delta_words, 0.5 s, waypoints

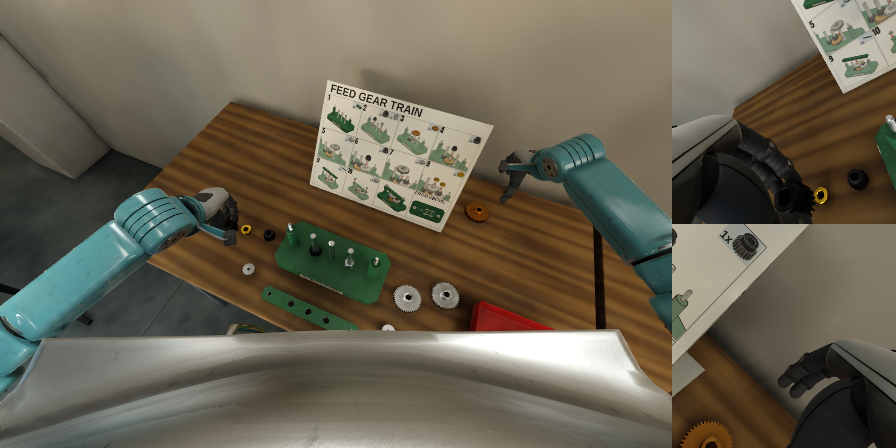R 428 549 436, 0 100 -1, 37 1 93, 83, tips 15 -2 124, 24 96 126, 6 96 126. L -231 513 293, 0 100 0, 2 0 -100, 21, tips 14 -27 124, 24 -63 125, 6 -63 126. Base. Camera 696, 0 87 50, 100 0 0

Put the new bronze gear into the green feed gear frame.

R left 5 down 70 away 2 tipaway 0 close 1t500500500i500500500m500500500 L right 0 close 15t503483495i498512496m500505498 B500500500
